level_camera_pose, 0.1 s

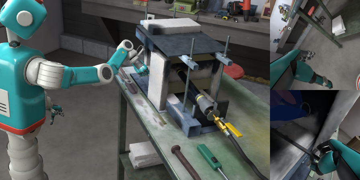R 90 563 1157, 52 83 22, 40 -1 -92, 1, tips 11 22 72, 12 36 74, 4 29 41, -7 28 36, -14 28 33. L -321 765 1081, 0 100 0, -44 0 -90, 63, tips 10 8 81, 14 -69 82, 3 -70 83, -8 -70 80, -19 -69 68. Camera 1516, 2 48 88, 100 -5 0
R522641539552583522540499408001t500500500i500500500m500500500r500500500l500500500 L420691520500600500456500410063t500500500i500500500m500500500r500500500l500500500

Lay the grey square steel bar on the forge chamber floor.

R522641539552583522540499408013t499488500i499514499m500500502r500500501l500500501
